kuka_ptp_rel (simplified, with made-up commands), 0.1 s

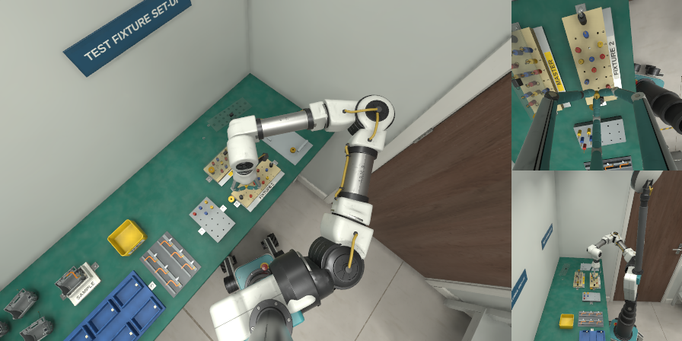R joints 116 45 -102 122 -79 84 94, 406 -103 87, 0 1 -100, -95 32 0, 7, tips 0 -10 198, 9 5 199, -8 4 199. Torso joints 240. Base. Camera 152 -31 937, 33 -15 -93, -42 -91 0

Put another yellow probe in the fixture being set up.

PTP_REL {A1 -0.63, A2 -0.27, A3 -0.95, A4 0.00, A5 -1.08, A6 -1.01, A7 0.23}
GRIP(0.0)
